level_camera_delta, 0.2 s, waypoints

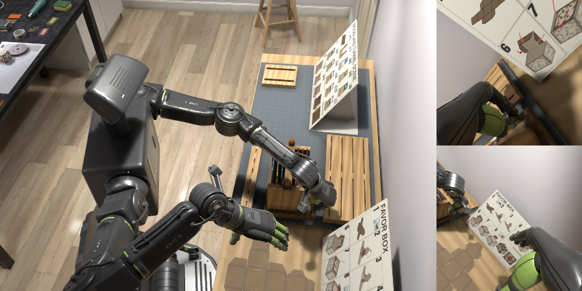R 29 949 553, 0 100 0, 100 0 7, 96, tips 15 -12 123, 21 106 124, 4 106 125, -13 107 122, -28 104 102. L 240 1253 846, -19 94 29, -95 -25 19, 0, tips 15 -37 125, 24 -52 126, 7 -51 126, -10 -41 61, -21 -40 55. Base. Camera 1332, -5 74 67, 100 7 0

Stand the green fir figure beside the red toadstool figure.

R500500500500500500500t500500500 L501502500497500500500t500495499i500502499m499503499r500501501l500500500 B500500500
